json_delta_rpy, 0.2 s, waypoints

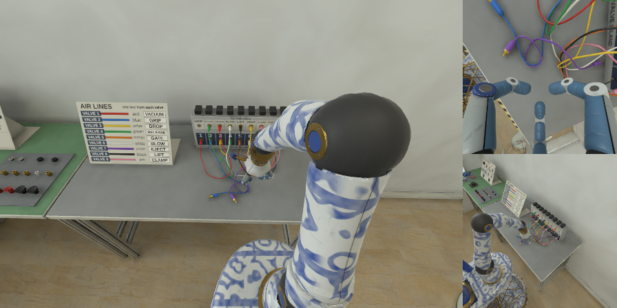R 459 61 976, 22 1 -97, 66 -74 14, 32, tips 0 -24 133, 21 12 133, -21 12 133. Base. Head 0 48. Camera 19 151 1594, 67 0 -74, 0 -100 0

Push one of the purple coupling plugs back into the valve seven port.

{"arm": {"position": {"x": -7.6, "y": 12.1, "z": -5.3}, "rotation": {"roll": -3.5, "pitch": 3.2, "yaw": 20.4}, "grip": 0.23, "thumb": {"thumb_x": 0.0, "thumb_y": -0.4, "thumb_z": -0.2}, "index": {"index_x": 0.1, "index_y": 0.0, "index_z": -0.1}, "middle": {"middle_x": -0.4, "middle_y": -0.2, "middle_z": 0.0}}, "base": {"forward": 0.1, "left": 0.0, "turn_left": 0.0}}
